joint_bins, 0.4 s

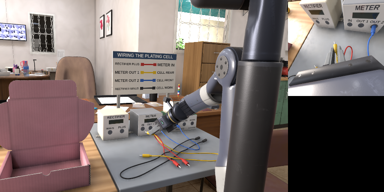R joints 13 16 98 53 42 -77, 556 4 72, 63 40 -67, 52 -85 -2, 12. Torso joints 218. Base. Camera -258 402 396, 90 -39 -18, -39 -92 3

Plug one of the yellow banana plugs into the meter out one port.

119 138 119 96 82 198 0 128 128 128 128
